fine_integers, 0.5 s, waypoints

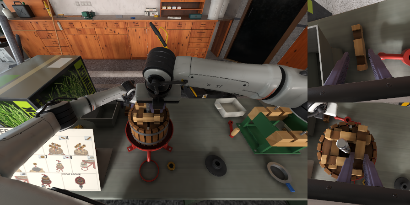R 465 92 285, 38 10 -92, 25 -97 0, 23. L 640 348 51, 28 31 -91, 27 -93 -24, 50. Base. Head 15 44. Camera 149 21 637, 69 19 -70, 26 -97 0
46453,9183,28542,-30078,-3763,-6086,2323,63951,34819,5141,-27964,-3352,-4666,5023,0,0,0,2622,7691

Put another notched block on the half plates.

46452,9183,28042,-30011,-3983,-6092,8,64214,35085,3111,-27962,-3341,-4693,5023,2,6,0,2586,7683
